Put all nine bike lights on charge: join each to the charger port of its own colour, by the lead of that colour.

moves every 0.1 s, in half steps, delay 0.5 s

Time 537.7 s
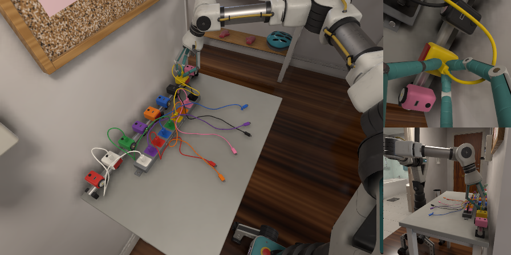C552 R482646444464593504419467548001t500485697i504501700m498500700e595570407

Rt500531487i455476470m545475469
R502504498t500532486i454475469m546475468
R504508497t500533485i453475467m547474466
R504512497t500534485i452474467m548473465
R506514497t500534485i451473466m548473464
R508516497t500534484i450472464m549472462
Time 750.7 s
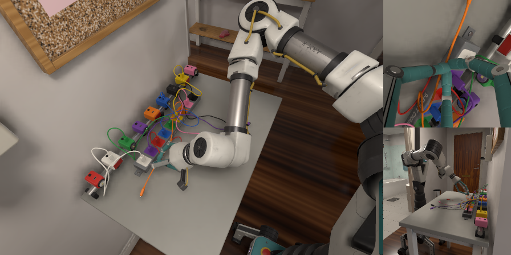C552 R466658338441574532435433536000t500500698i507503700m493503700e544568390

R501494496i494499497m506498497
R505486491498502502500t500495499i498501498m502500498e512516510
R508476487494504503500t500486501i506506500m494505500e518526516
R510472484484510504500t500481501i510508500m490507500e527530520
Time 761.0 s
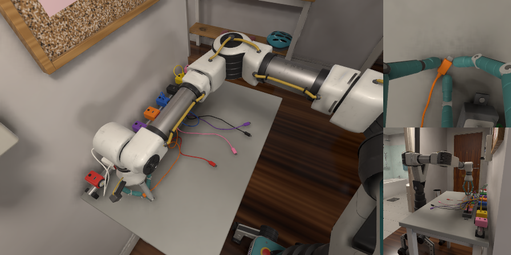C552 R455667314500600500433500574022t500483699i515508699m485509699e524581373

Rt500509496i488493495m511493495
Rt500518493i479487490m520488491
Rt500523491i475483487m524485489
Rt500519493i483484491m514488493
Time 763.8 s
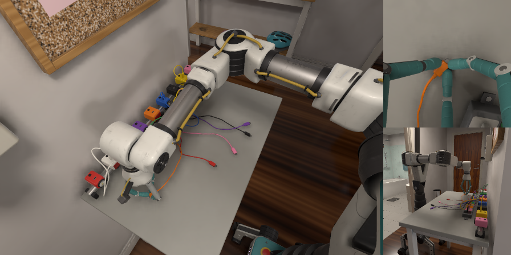C552 R461664312499600500426499568009t500484699i508503698m494504698e527580376

R538496496500454500500t500521492i490485493m504485495
R538496496500454500500i489485493
R536498497500454500500m505484495e516492514
R536498497500454500500i489484493
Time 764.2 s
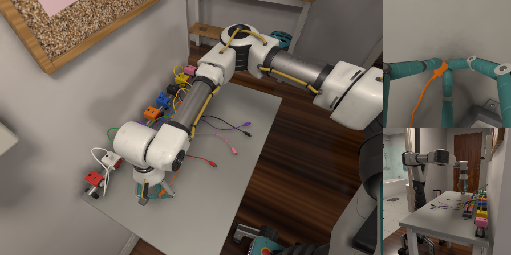C552 R468663311499600500412499547008t500485699i508503698m493504698e530578379

R534496499500454500500t501522492i488484492
R534496499500454500500m505483494
R535498501502456500500
R535498501502456500500t501523491i487483492m506483494
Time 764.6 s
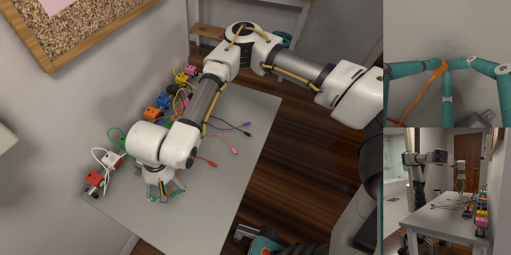C552 R475663311499600499402500521008t500485699i508503698m494504698e533578382

R535498501500454500500t501524491i487482492
R535498501500454500500t501524491i486482491m506482494
R535500501500454500500
R537500503500454500500
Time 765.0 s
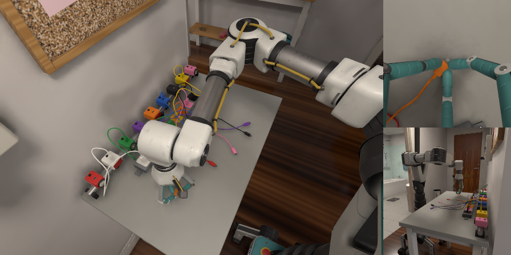C552 R480662311499600499400499493008t500485699i508503698m494504698e535577384

R537500503500454498500
R537500503500454498500e523492517
R537500505502456500500
R539500504502456500500
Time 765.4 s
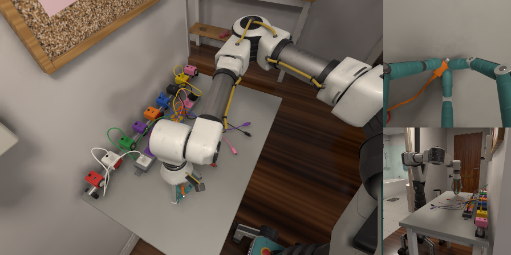C552 R486662312499600499406499467008t500485699i508503698m494504698e538577387

R541502506500456500500
R542502508500454500500
R542504510500456500500
R542506510500460500500
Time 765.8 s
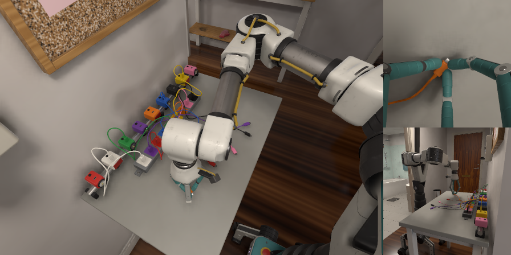C552 R492663313500600499418499442008t500485699i508503698m494504698e542577390

R540510510500466500500
R534514509500478500500t501525490
R525516508t501519493i489488494m505487496
Rt500506498i496495498m502495499
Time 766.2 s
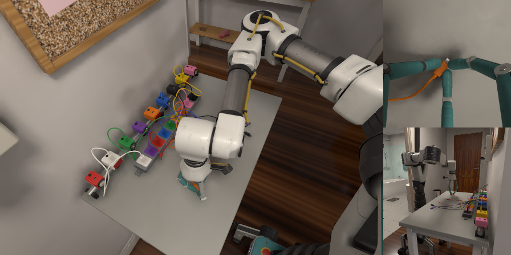C552 R499663314500600499436499423008t500485699i508503698m494504698e546576392

Rt500499500i501500500m499500500
Rt500499500m499500500
Rt500499500i502501500m498501500
R500500498t500499500i502501500m497501500
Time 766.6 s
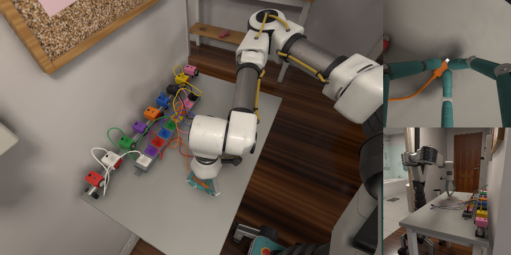C552 R506665317500600499454499411008t500485699i508503698m494504698e551577395

Rt500498500i503501500
hold
Ri502501500
Ri501500500
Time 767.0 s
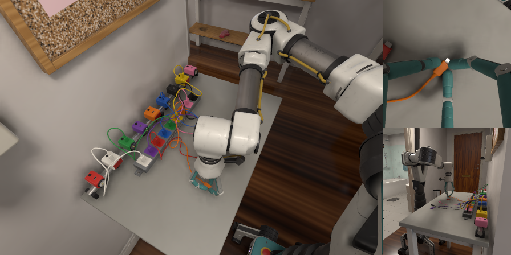C552 R508667317500600499455499411011t500482699i509504698m493505698e553578396

Rt500499500
R502498498i499500500
R502494498
R502486498
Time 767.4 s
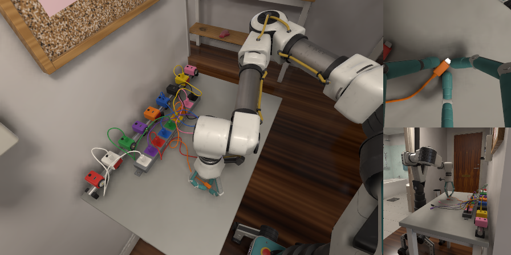C552 R507667318500600499455499411016t500481699i512505698m490506698e552578396

R499478496500504498500
R497476496497514494500t500501501i503502501m495503501
R495478497493526491500i504503501m494503501
R496482499490536487500t500501500i504503501e511488504
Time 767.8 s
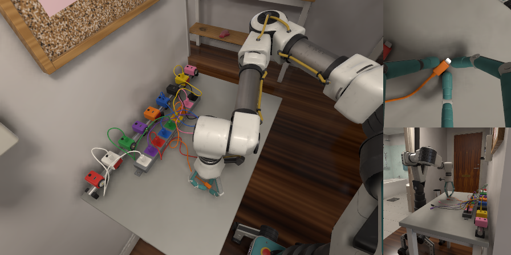C552 R507667318500600499455499411017t500480699i513506698m490506698e552578396

R496484499490540485500
R496486499491540483500
R498486498493538483500
R498490498494528487500m499501500
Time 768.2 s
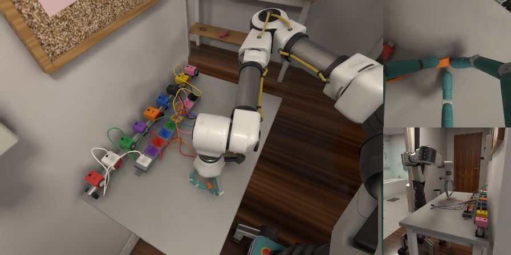C552 R508664317501600499453499412019t500480699i512506698m489507698e552576396

hold
hold
hold
hold
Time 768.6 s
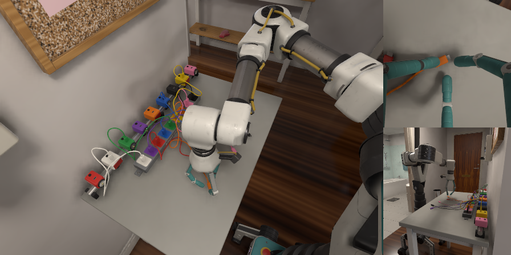C552 R507662317508599492435499424024t500481699i516509699m484509699e553575397

R500496498499514494500
R498492498498528486500
R496488499495538480500
R495488497495540479500
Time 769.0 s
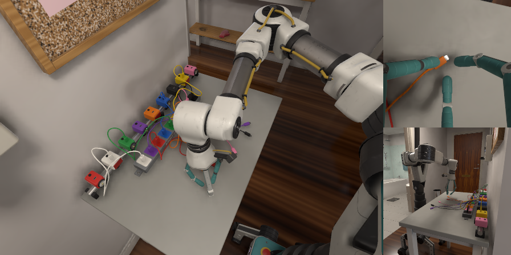C552 R507660317513598488426502433025t500481699i516509699m483510699e553575397

R495488497497540478500
R495490497497540478500
R496490499499540478500
R496490499499540476500e495496497
R496490499500538476500e491494495
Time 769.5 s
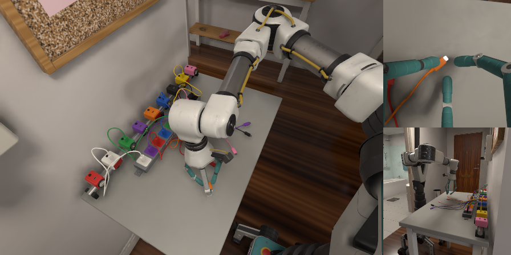C552 R507660317517597485418506443025t500481699i516509699m483510699e553575396

R493490497500538476500e491494495
R495492497502538473500
R495490497502538473500
R495490497502536471500
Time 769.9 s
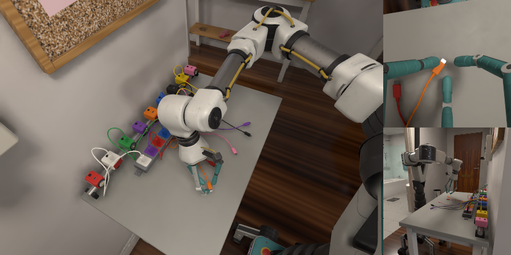C552 R507658316525594478408516464025t500481699i516509699m483510699e552575396

R495490495504536471500
R495492495504536471500
R495492495506536471500
R495492497506534471500
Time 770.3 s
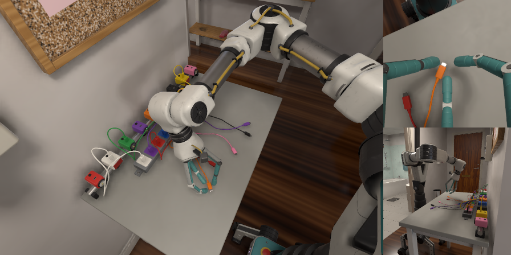C552 R506656316533590471406530485025t500481699i516509699m483510699e551574395

R495490497508532469500
R493490495508532469500
R493490493508532469500
R493492493508530471500e480498487
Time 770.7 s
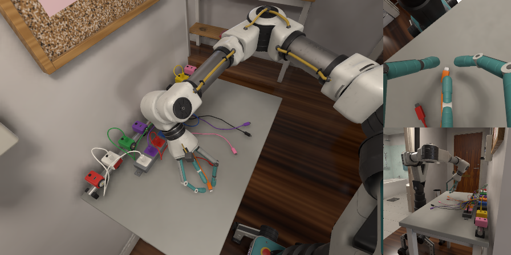C552 R506655315541584465411546506025t500481699i516509699m483510699e548574394

R493494491508528471500
R493498493508524475500
R495502495507518479500
R497504496504512487500
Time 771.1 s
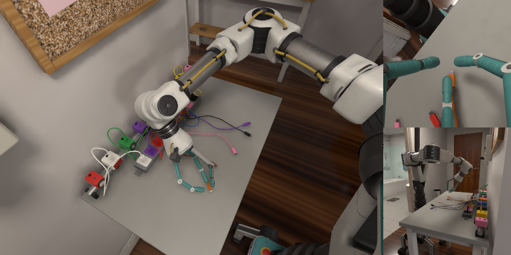C552 R505653314548578459424560525025t500481699i516509699m483510699e545574392

R499502496503506493500
hold
hold
hold
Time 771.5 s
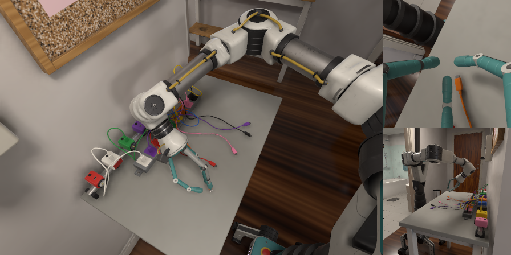C552 R504652313554571454441570540025t500481699i516509699m483510699e542574389

R505502503500506500500i499500500
R510506511500514500500t500505498i493497498m506496498
R517514522500524500500t500501500i499500500m501499500
R522520527500532500500t500502499i497498499m503498499
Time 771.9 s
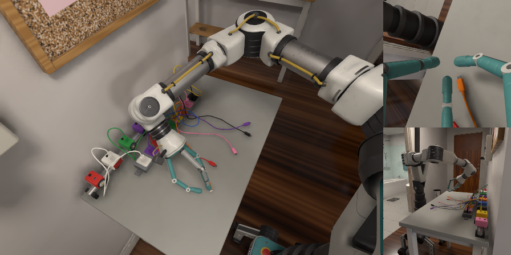C552 R504652313556568453448573544025t500481699i516509699m483510699e541574389

R522526529500538500500t500508498i491494497m509495497
R522530527500540500500t500500501i499499500m501500500
R520534523500540500500t500503500i495497499m505497499e574510536
R517538518500540500500t500495502i508505503m493504503
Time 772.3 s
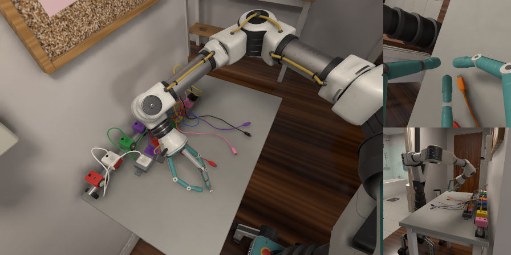C552 R505653314553568450450573547018t500484698i512507698m486508698e542575390

R512536510500540500500t500496501
R509534505500540500500
R506526501500534500500
R504518499500526502500
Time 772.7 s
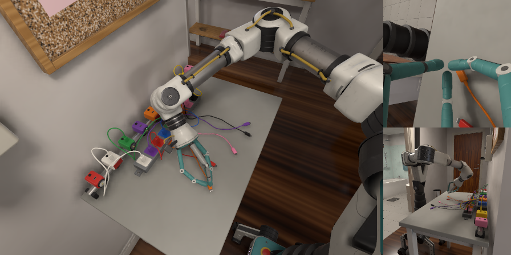C552 R507658318541568440461573556010t500486698i509505697m490506697e554576397

hold
R502502498
R502500498502502500500
Rt500502500i498500500m502500500
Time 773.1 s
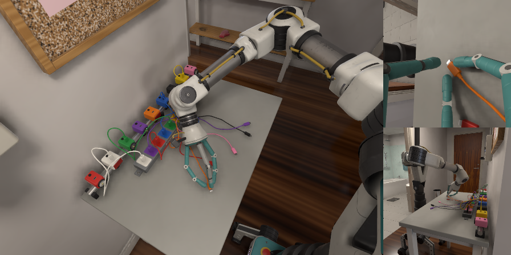C552 R508664320526568432476573564022t500483699i515509700m485509699e566578402

Rt500505500i496499500m504499500
R500502498
R499500496t500505500i496499500m504499500
Rt500505500i500501500m500502500
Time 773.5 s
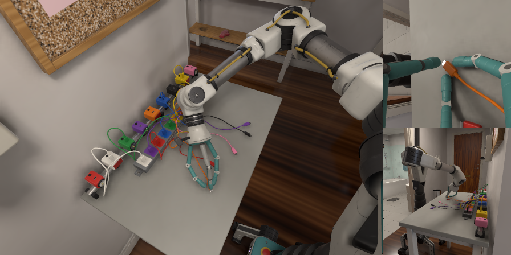C552 R508666320520568430481573566021t500483699i515507699m485507699e571579404

Rt500503499i495499499m505499499
Rt500507497i488495496m512495496
Rt500511494i481490492m519491492
Rt500510495i480491491m520491491
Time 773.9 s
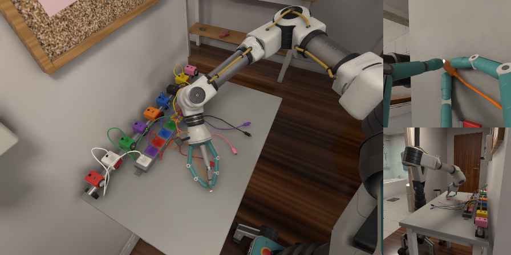C552 R508666320520569430482573566013t500488699i512505699m488505699e571579404

hold
Rt500505499
Rt500504499
R502500498
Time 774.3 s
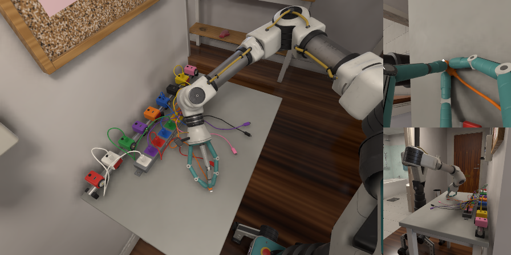C552 R508666320520569430481573566005t500495697i510503699m489503699e571579404

Ri480494492m520494492
hold
hold
R500498498
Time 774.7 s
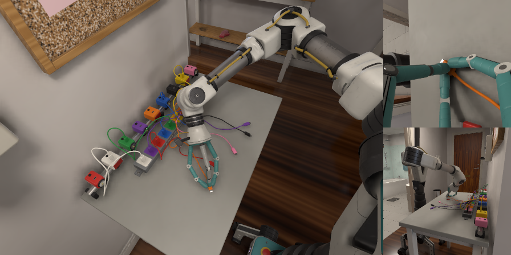C552 R508666320520569430481573566003t500498696i510502698m489502698e571579404

Rm520495492
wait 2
R500502500t500503499i481496493m518496493
R500506502t500501500i484497494m516497495
R500508502t500500501i485498495m514498495
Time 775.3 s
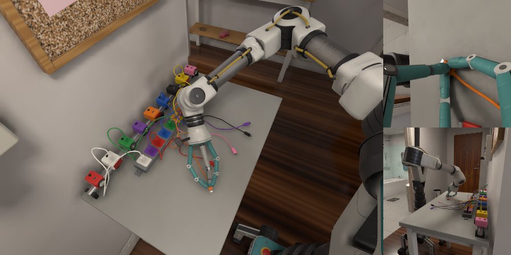C552 R508666320520569430481573566003t500498696i510502698m489502698e571579404

R500510502t500500501i486499495m513500496
R500512502t500499500i487500496
R500512502i488501496m512501497
hold
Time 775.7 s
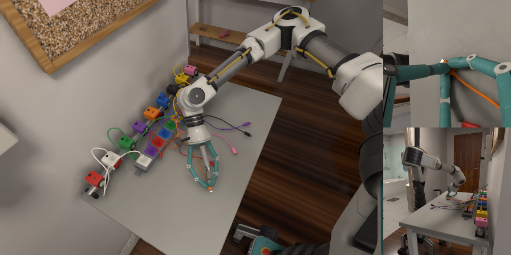C552 R508667320520569430481573566003t500498696i510502698m489502698e571579404

Ri489503497m511503497
Rt500501501m511504498
hold
Rm510504498
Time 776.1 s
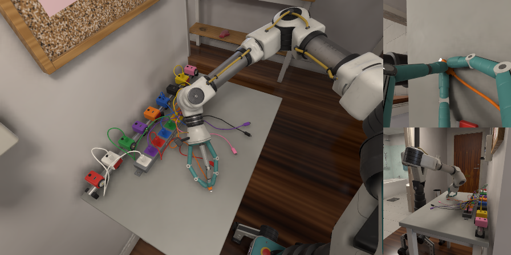C552 R508667321520568430481573566005t500494697i510500698m489500698e571580404

Rt500501500i490503498
Rt500502499i489503497m511504497
R502504498t500503499i488503497m512504497
R502500498
R502496498
R500492498
R500490498
R499486496i488500496
R497480494i489497496m511497496
R493474493
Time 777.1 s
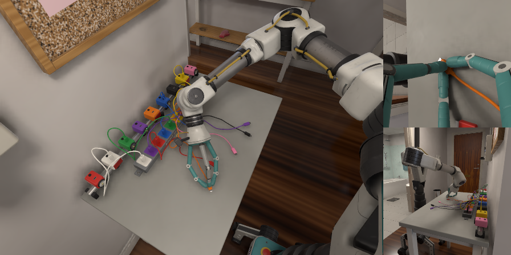C552 R508667321520568430481573566005t500494696i510500698m489500698e571580404

R489474492e492488497
R487476492e492488497
R489482494e492490497
R493488495t500501500
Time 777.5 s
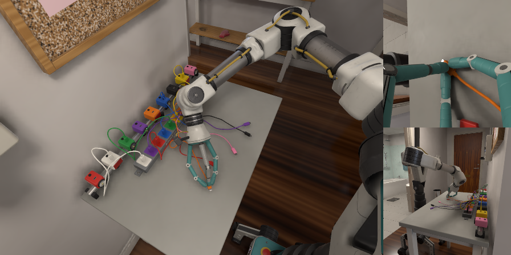C552 R508666321520569430481573566005t500496696i510503698m489504698e571579404

hold
hold
hold
R497486496504498501500
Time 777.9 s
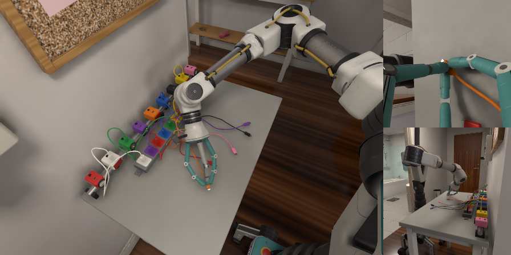C552 R506662320520569430481573566005t500496696i510502698m489503698e570577404

R493476495510494503500
R487468492519490505500
R482468490525486508500
R474468490532482512500
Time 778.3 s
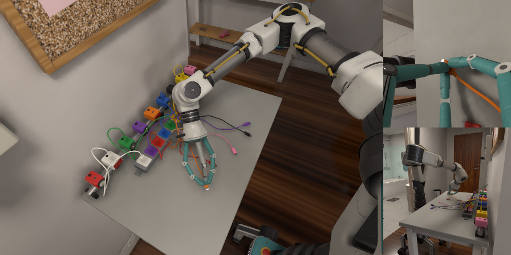C552 R505661320520569430481573566004t500496696i510502698m489503698e569576403

R468470490536480513500
R464472491539480515500
R463476493539480517500
R463478497537478519500e453444466
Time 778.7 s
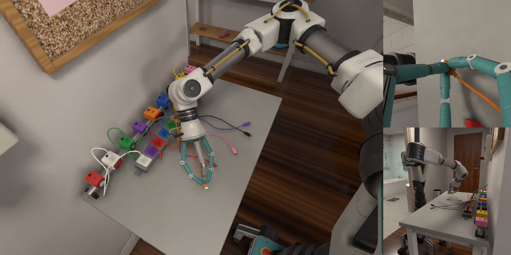C552 R504658320521574436477568570004t500496696i510502698m489503698e568574403

R463482497537478521500
R464486501537478521500
R464490501536478523500
R464492505536478523500
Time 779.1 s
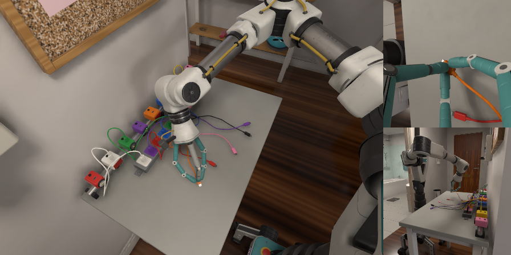C552 R497654320520588458462547580004t500496696i510502698m489503698e557563397

R466494505534478525500
R467496507534480525500
R469498509532480528500
R469502513532478528500
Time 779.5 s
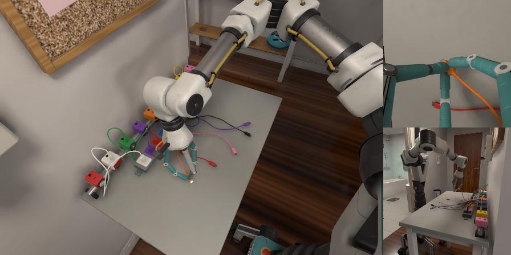C552 R491652321514596477449527582004t500496696i510502698m489503698e551556392

R472504514533478530500m511498497
R474508514531478530500e488492488
R474510516529480530500e491496491
R474510518529478532500
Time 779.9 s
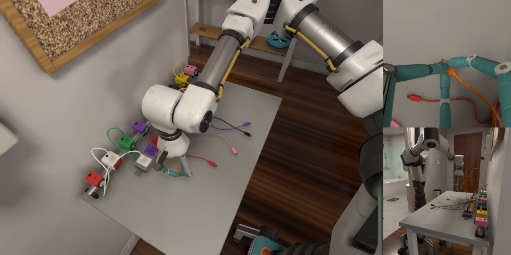C552 R484652324501600498437502577004t500496696i510502698m489503698e546550387

R473512522527478532500
R470518527525478533500
R464522531523480531500e503556522
R468524529521482531500e511576533
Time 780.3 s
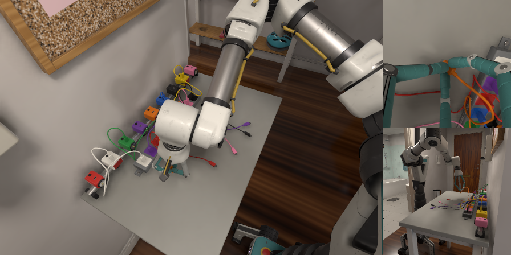C552 R478653328483597515429477567004t500496696i510502698m489503698e543547384

R473520524520482529500e515588536
R484514514516484526500e516580530
R491508507513488522500e516564524
R496502501508492515500e515540518
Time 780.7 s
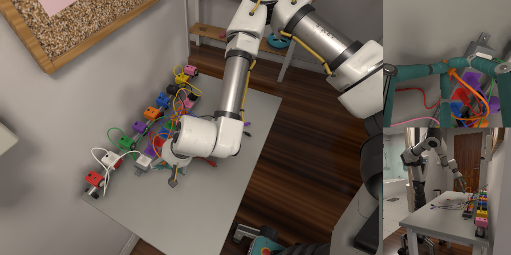C552 R470655334461588527428452551004t500496696i510502698m489503698e541551385

hold
hold
hold
hold
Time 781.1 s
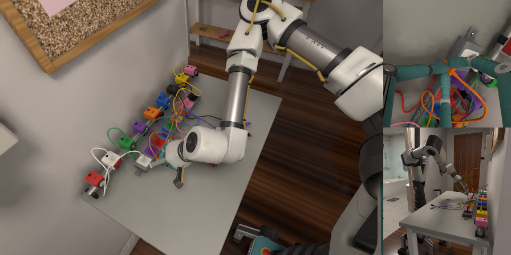C552 R466658338446579531432438540004t500496696i510502698m489503698e543562388

R496502501m511498496e507512507
R490508503e505524505
R487514506502500502500e505536507
R485516506e507538509
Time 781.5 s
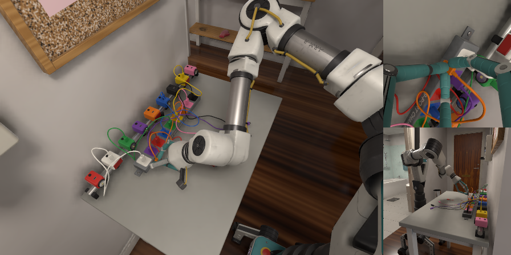C552 R465658338442575531434434536004t500496696i510502698m489503698e544567390

R487514506
R488510504
R490506503
R492504503t500502499i488497496m512497496
R494500503
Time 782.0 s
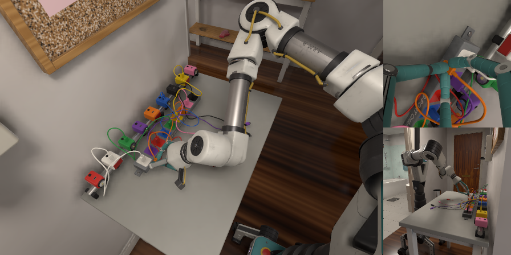C552 R464659339442575531434434536004t500496696i510502698m489503698e544570391

Rt500502500
hold
hold
Ri487497496
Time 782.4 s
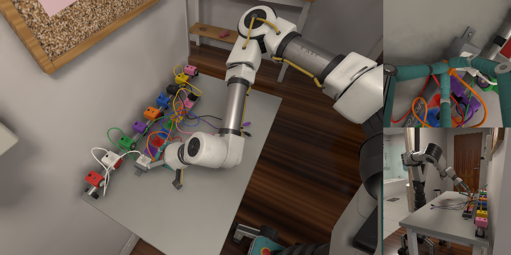C552 R462662340441574532435433536004t500496696i510502698m489503698e544573391

Rt500503499
R496496501t500502500i489498497m511498497
R494492503t500497501i494501499m506501499
R490490503t500491502i501505501m500505501
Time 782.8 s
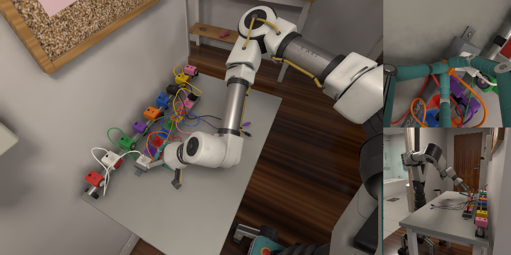C552 R461662340441574532435433535004t500496697i510501698m489502698e544574391

R490488503t500490502i503507501m497506501
R490488503t500491502i502508501m497507501
R490490503498500498500i502506501m498505501
R492488501497500492500i501501500m500501500
R490488503494500487500i500499500
R488490504491500481500
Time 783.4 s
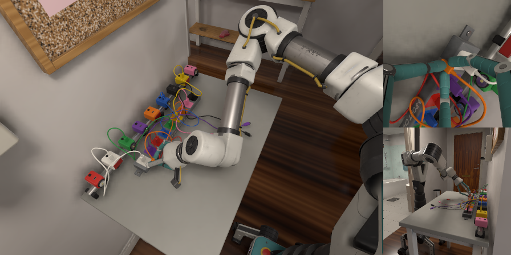C552 R461661341441575532434433536010t500489698i512502699m488503699e544573391

R487492506487500478500t500503500m500499500
R487492506486500476500t500505499e501462496
R485494506484500472500t500507499
R485494506484500472500t500508498
